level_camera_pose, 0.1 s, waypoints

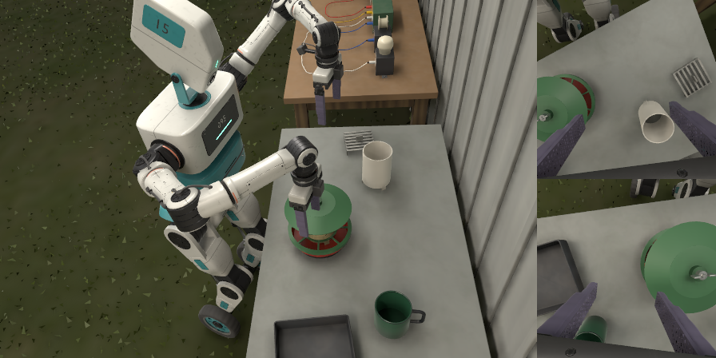R -22 993 795, 0 100 0, 39 0 92, 88. L 73 904 1173, 0 100 0, 42 0 91, 128. Base. Camera 2049, -10 71 69, 99 14 0
R495748449500600500539500592088 L518726543500600500542500591128 B500500500

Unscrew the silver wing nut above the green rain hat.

R498752468500600500543500590060 L526740553500600500542500591128
